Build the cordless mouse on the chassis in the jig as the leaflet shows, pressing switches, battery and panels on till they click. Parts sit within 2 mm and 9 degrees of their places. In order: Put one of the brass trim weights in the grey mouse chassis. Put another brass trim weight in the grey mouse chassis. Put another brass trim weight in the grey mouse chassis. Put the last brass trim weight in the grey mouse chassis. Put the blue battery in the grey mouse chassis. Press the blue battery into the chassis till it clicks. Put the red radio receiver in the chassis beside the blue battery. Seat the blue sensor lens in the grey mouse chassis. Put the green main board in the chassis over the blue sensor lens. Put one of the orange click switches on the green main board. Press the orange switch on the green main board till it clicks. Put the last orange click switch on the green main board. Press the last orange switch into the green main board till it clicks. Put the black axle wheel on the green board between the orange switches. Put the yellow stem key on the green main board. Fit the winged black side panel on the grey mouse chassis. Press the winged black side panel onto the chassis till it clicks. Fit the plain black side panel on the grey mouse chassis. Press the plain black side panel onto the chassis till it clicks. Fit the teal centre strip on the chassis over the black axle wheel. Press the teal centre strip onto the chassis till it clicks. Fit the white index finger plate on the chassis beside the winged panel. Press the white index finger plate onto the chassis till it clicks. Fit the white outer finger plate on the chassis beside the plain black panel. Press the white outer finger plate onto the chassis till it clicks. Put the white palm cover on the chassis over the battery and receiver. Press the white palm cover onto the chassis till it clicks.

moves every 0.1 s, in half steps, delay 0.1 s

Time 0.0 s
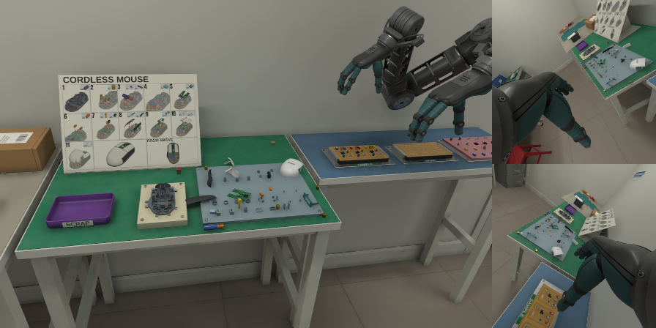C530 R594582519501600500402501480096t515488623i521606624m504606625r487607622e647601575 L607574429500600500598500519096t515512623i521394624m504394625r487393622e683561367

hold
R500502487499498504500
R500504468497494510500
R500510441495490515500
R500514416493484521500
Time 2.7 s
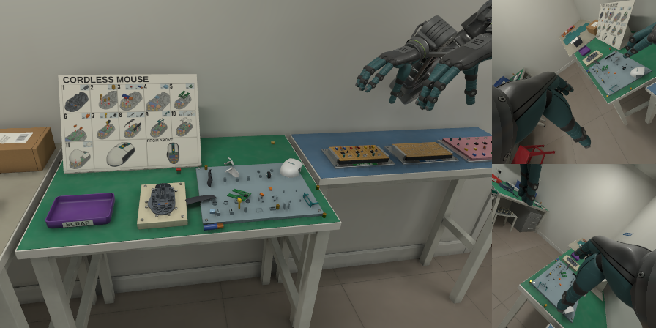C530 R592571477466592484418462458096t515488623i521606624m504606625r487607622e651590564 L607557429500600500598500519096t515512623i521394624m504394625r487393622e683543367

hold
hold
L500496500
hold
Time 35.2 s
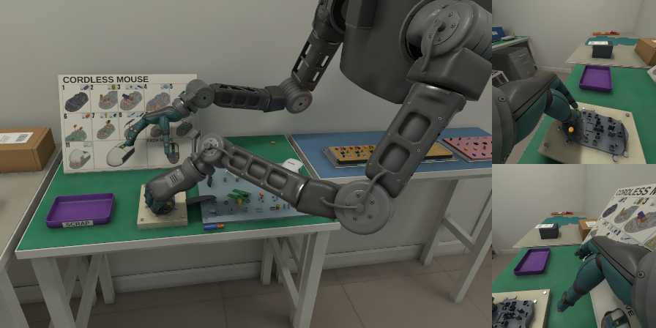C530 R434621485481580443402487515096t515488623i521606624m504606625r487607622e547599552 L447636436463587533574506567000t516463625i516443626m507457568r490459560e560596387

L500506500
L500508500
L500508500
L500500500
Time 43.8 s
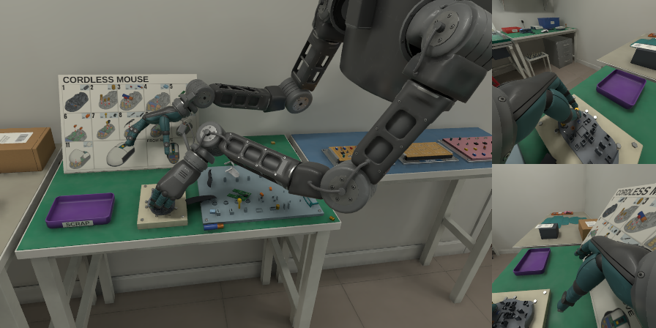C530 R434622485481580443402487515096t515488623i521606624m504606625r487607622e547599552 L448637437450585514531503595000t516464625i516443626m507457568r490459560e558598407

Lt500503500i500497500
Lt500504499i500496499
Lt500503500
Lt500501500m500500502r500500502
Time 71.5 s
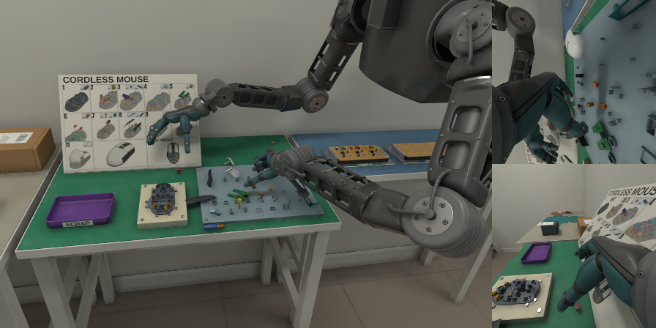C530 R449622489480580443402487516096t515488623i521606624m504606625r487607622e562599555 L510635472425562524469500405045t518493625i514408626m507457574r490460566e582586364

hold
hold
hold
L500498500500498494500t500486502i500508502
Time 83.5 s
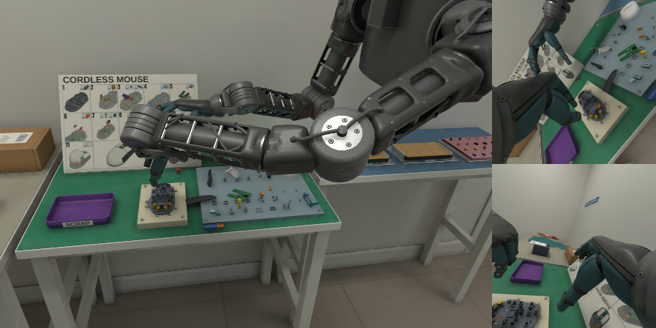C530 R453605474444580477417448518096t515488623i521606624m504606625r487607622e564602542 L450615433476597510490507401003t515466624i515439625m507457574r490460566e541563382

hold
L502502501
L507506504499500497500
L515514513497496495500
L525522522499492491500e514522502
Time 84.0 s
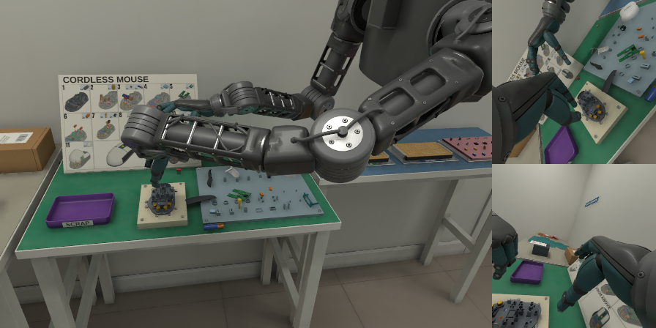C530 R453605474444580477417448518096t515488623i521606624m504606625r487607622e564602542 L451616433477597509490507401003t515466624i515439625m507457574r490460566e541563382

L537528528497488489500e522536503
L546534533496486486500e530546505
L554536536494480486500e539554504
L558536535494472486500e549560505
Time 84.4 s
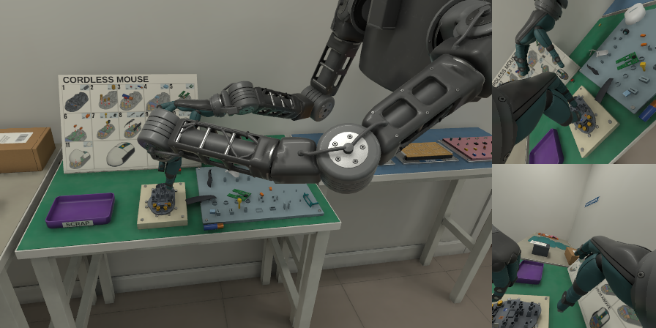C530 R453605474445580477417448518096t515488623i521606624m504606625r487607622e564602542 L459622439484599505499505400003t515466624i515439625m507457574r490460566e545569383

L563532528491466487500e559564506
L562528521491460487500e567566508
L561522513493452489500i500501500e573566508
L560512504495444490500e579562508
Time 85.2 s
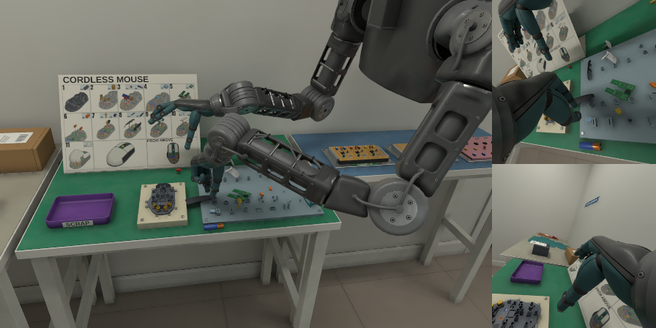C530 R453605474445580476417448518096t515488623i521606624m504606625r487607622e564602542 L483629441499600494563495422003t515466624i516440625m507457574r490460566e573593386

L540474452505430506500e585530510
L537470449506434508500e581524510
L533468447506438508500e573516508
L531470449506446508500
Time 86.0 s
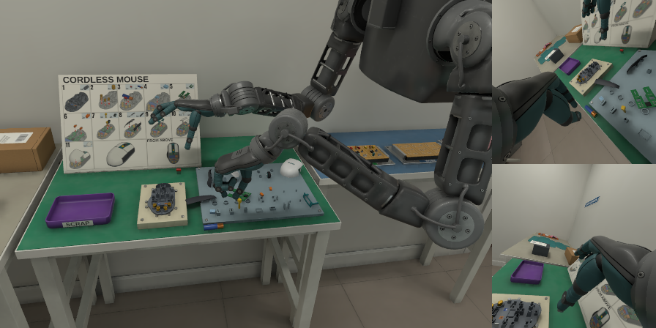C530 R453605474445580476417448518096t515488623i521606624m504606625r487607622e564602542 L496618424493600500599507486003t515466624i516440625m507457574r490460566e602602389

L504496495e504500495
hold
hold
hold
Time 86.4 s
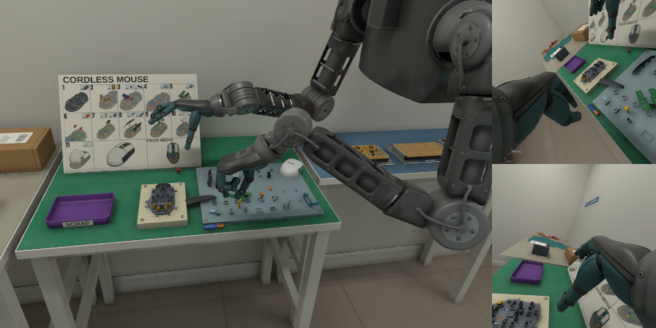C530 R453605474444580477417448518096t515488623i521606624m504606625r487607622e564603542 L497617422491600499599509493003t515466624i516440625m507457574r490460566e604602389

L497502501501498498500t500503500i500498500
L486508506501492496500t500515500i500486500
L471516512502482494500t500522500i500478500
L459536519502472492500e460506542
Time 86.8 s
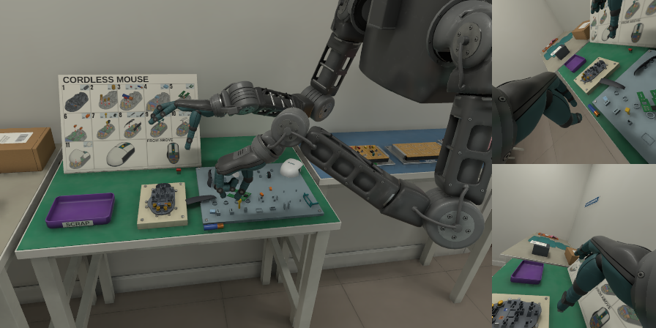C530 R453605474444580477417448518096t515488623i521606624m504606625r487607622e564602542 L495618422493600500600507496013t515474624i516433625m507457574r490460566e603602390

L454554521501468490500t500511500e450500526
L461572519499470491500e451494502
L471576512498474493500e467494498
L486568504
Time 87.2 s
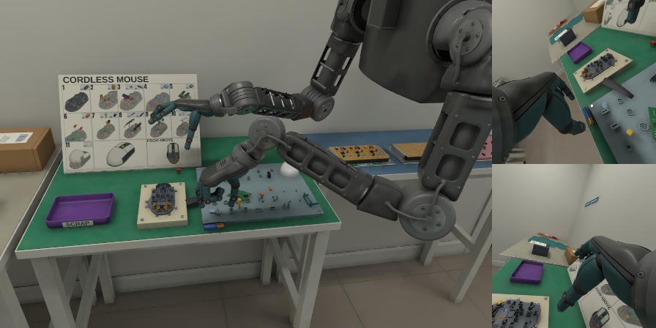C530 R453605474444580477417447518096t515488623i521606624m504606625r487607622e564602542 L487630426499600499598501517036t515489624i516418625m507457574r490460566e593603395

L495550503
L499530502
hold
hold
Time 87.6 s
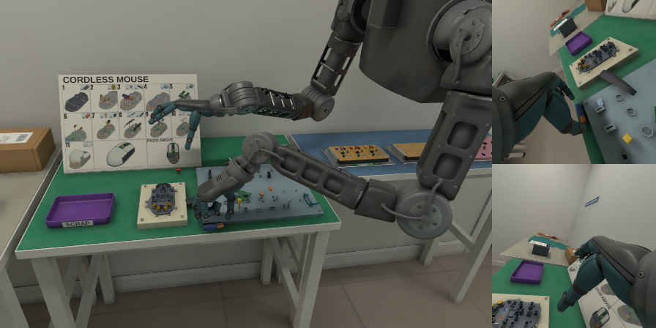C530 R453605474444580477417448518096t515488623i521606624m504606625r487607622e564602542 L486639427500600499598500521036t515489624i516418625m507457574r490460566e592602396

hold
L501510498500498500500e498500493
L501520498500496500500e497498489
L501526498500494500500e496496486
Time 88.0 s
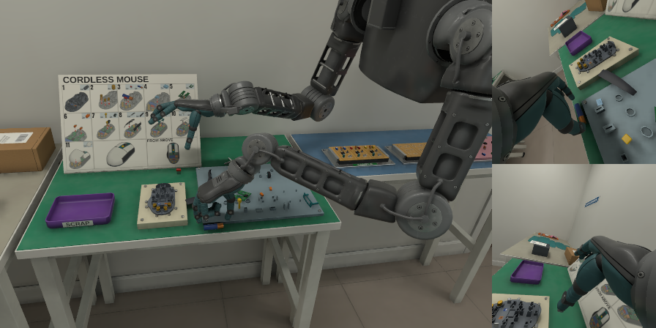C530 R453605474444580477417448518096t515488623i521606624m504606625r487607622e564602542 L486639427500600499598500522036t515489624i516418625m507457574r490460566e592602396

L501524498e495496488
Le496498492
L498504499500498500500
L498500499
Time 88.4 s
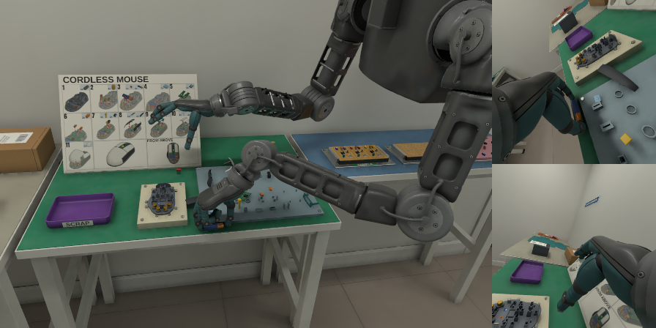C530 R453605474444580477417448518096t515488623i521606624m504606625r487607622e564602542 L486644426500600499597500524036t515489624i516418625m507457574r490460566e592602393

hold
hold
Lt500494500i500505500
hold
Lt500494500
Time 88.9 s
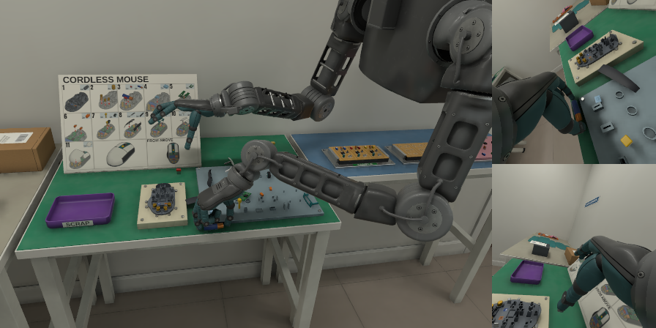C530 R453605474444580477417448518096t515488623i521606624m504606625r487607622e564602542 L486644426500600499597500525035t515488624i516419625m507457574r490460566e591602393

Lt500496500i500505500
Lt500498500i500503500m500500499r500500499
Lt500496500i500506500m500500497r500500497
hold
Lt500494499i500506499m500500497r500500497
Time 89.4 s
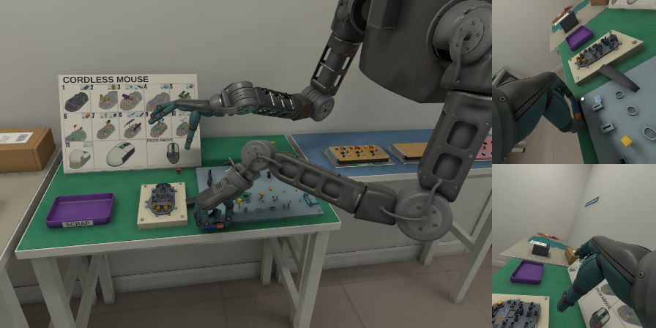C530 R453605474444580477417448518096t515488623i521606624m504606625r487607622e564602542 L486644426500600499597500525029t515484624i515423625m507457573r490460564e591602393

Lt500493499i500506499m500500497r500500497
Lm500500497
Lm500500497r500499497
R497502501501498503500 L500498500m500500497
R492516506507488513500 L500484500
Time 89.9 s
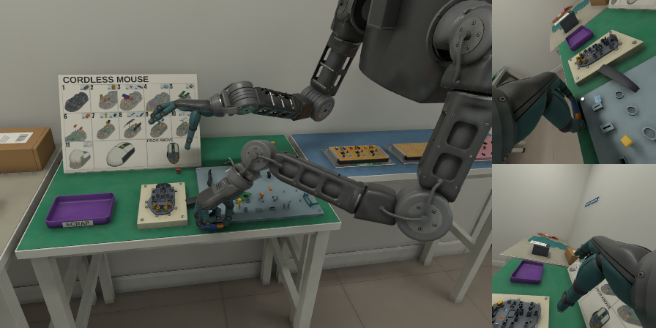C530 R453605474444580477417448518096t515488623i521606624m504606625r487607622e564602542 L486644426500600499597500525028t515484624i515423625m507457569r490460561e591602393

R484534512515478526500 L497466503
R473556521524468539500 L472440516494504500500e452488500
R465568525528464544500 L447424528486506498500e409474497
R469562520523470534500 L434434532484506497500e394464497
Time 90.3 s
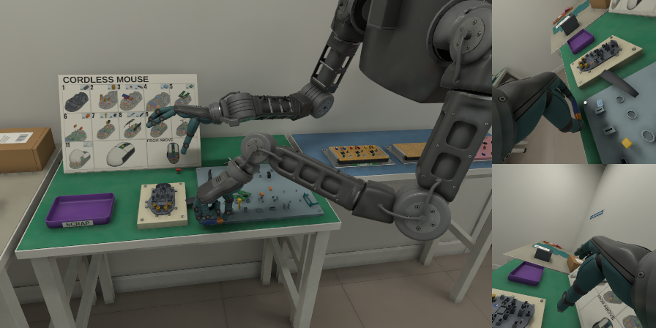C530 R451609476438574476423437506096t515488623i521606624m504606625r487607622e565601549 L485640427500600499597500525028t515484624i515423625m507457567r490459559e588601393

R476544511514482521500 L439462529487504496500e406462498
R485532508509490513500e522512455 L446484525490502497500e420462500
R487532509507492511500e523514446 L447486523492502498500e429464507
R489526507505494506500e515508459 L429492534490504499500e427462534
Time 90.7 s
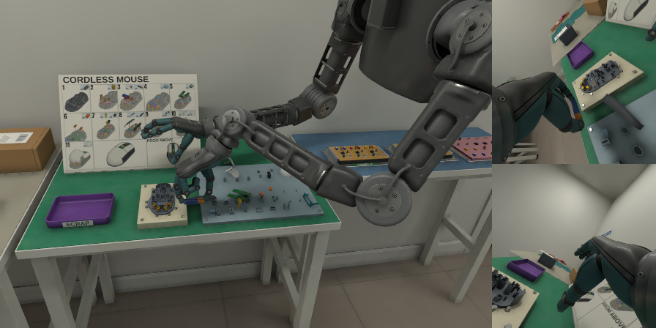C530 R444620480426562474440422483096t515488623i521606624m504606625r487607622e569603547 L472628433502599488598500521028t515484624i515423625m507457567r490459559e569594393

Re506504481 L404504548486506498500e414452570
L405522550484506497500e419450580
R499500502 L432536538484506497500e441456563
L468536515488504498500e467472534
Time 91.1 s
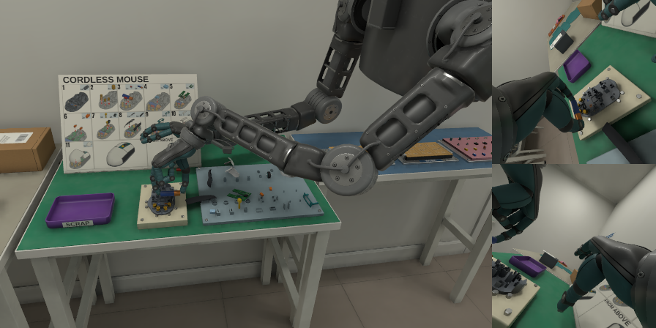C530 R442623481426561473442421480096t515488623i521606624m504606625r487607622e571604541 L455629441504598480598500518028t515484624i515423625m507457567r490459559e553585404

L491520503
hold
hold
hold
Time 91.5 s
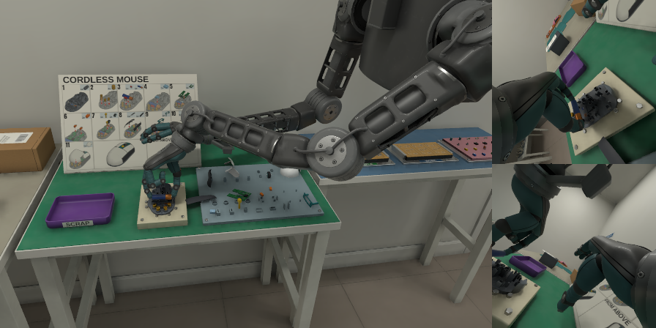C530 R443623480425561473442421480096t515488623i521606624m504606625r487607622e571604541 L451634443505597474599499517028t515484624i515423625m507457567r490459559e548581409

L500502500
L499506502499500502500
L496508505e494494500
Le494492500
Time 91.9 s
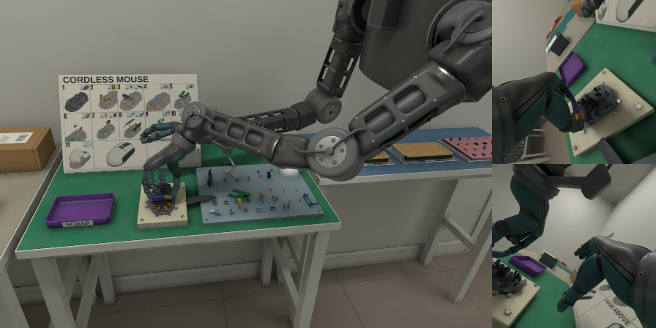C530 R443623480425561473442421480096t515488623i521606624m504606625r487607622e571604541 L451634443504597474599500517028t515484624i515423625m507457567r490459559e549581409

L497502501
L500502500
L502506501e494496494
L500508500
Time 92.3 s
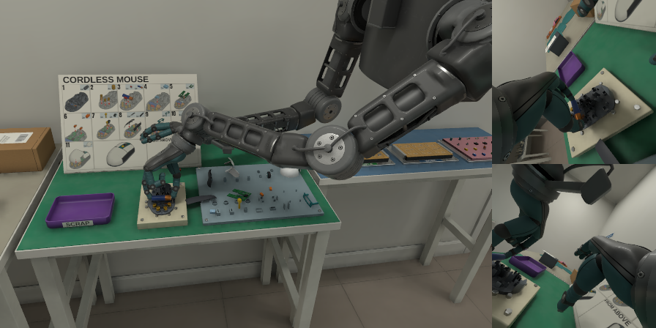C530 R443623480425561473442421480096t515488623i521606624m504606625r487607622e570603542 L450635443504597474599500517028t515484624i515423625m507457567r490459559e548580409

L499508497
hold
hold
hold
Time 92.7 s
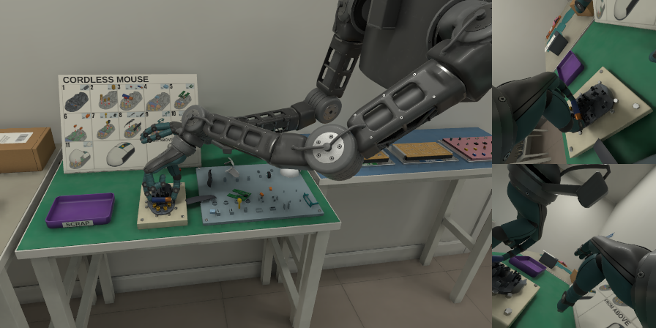C530 R443623481425561473442421480096t515488623i521606624m504606625r487607622e571604542 L450636443504597474599501517028t515484624i515423625m507457567r490459559e547580408

L500502500500498500500t499495500i501505500m500499500
Lt500498500i501502500m500499500
Lt500501500i500499500m500501500
Lt501502500i500497500m500501500
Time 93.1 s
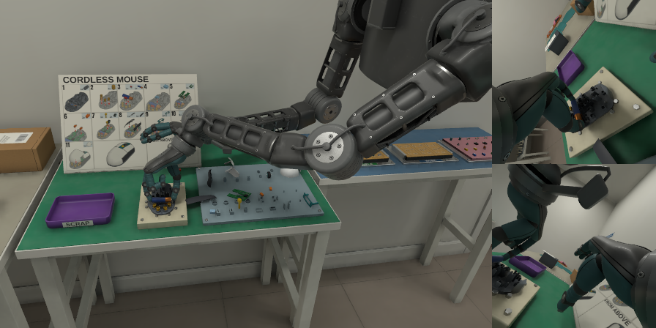C530 R443623481425561473442421480096t515488623i521606624m504606625r487607622e571604542 L450637443504597474598501518030t514485624i515422625m507457567r490459559e547579408

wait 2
L500498500t500501500
L500492500
L500484500
L500478500m500500504r500501503
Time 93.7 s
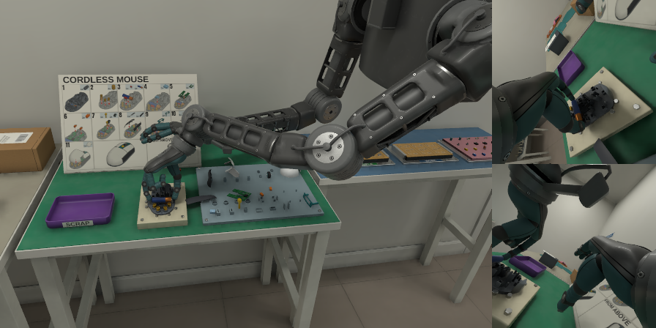C530 R443623481425561473442421480096t515488623i521606624m504606625r487607622e571604542 L450636443504597474598500518032t515486624i515420625m507457567r490459559e547580408

L500478500m500500506r500501505
L500486500m500500506r500501505
Lr500500504
Lm499499502
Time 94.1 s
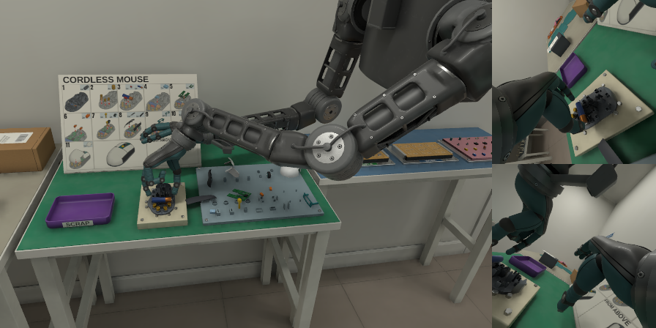C530 R443623481425561473442421480096t515488623i521606624m504606625r487607622e570604542 L450632443504597474598501517033t515486624i515420625m507457572r490460564e547579407

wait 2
Lt500495500i500505500m500500501
hold
Lt500495500i500505500
Lt500496500i500505500
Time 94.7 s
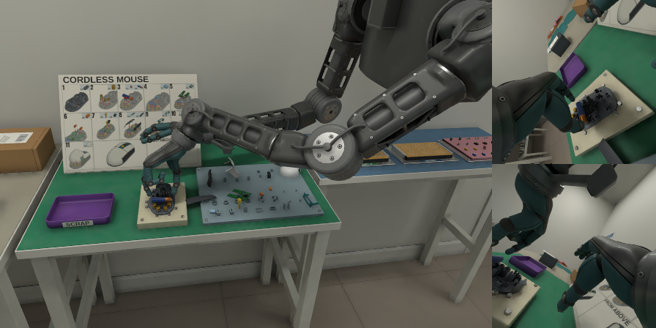C530 R443623481425561473442421480096t515488623i521606624m504606625r487607622e571604542 L450632443504597474598501518030t515485624i515422625m506456574r490460566e547579407

Lt500496500i500505500
Lt500496500i500505500
Lt500496500i500505500
Lt500496500i500505500
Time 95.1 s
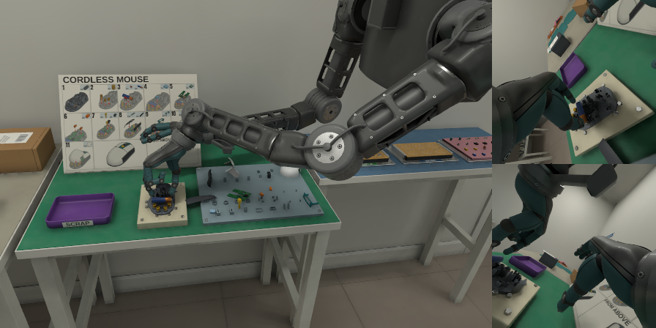C530 R443623481425561473442421480096t515488623i521606624m504606625r487607622e571604542 L450632443504597474598501518021t515479624i515429625m506457574r490460566e547579407

Lt500496500i500505500
Lt500496500i500505500
Lt500495500i500505500
Lt500495500i500505500
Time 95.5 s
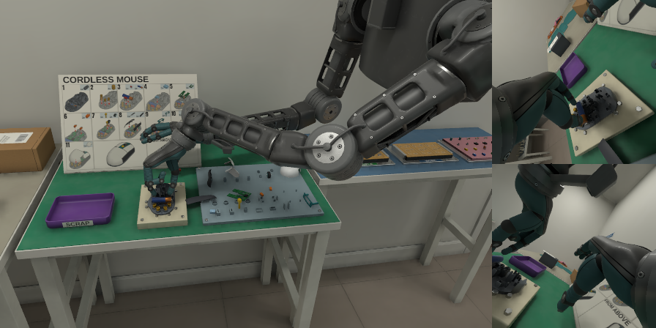C530 R443623481425561473442421480096t515488623i521606624m504606625r487607622e571604542 L450632443504597474598501518014t515475624i515434626m506457574r490460566e547579407

Lt500495500i500506500
Lt500495500i500506500
Lt500495500i501506500
Lt500495500i501506500
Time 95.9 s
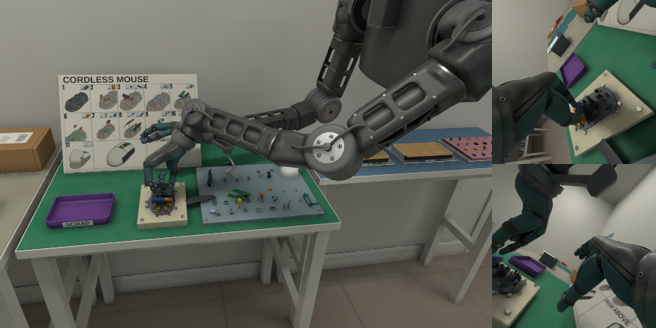C530 R443623481425561473442421480096t515488623i521606624m504606625r487607622e571604542 L450632443504597474598501518006t515469625i516440626m506457574r490460566e547579407

Lt500495500i501506500
Lt500495500i501506500
Lt500495500
Lt500495500
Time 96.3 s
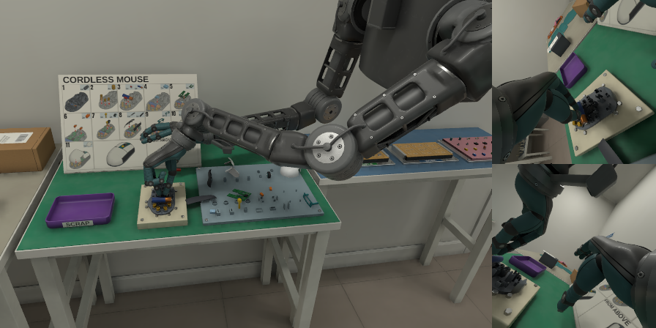C530 R443623481425561473442421480096t515488623i521606624m504606625r487607622e571604542 L450632443504597474598501518000t515464625i516446626m506456574r490460566e547579407

Lt500498499
Lt501492497i501509497m500500499r500500499
Lt500495498i500506498m500500497r500500497
hold
